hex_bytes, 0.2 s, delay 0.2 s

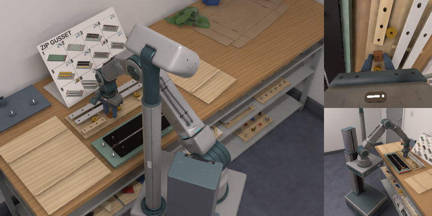R -217 1358 1275, 0 100 1, -85 -1 53, 32. Base. Camera 1379, 0 72 69, 100 0 0

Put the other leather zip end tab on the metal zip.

7F77FA7F7800800800D36800800800
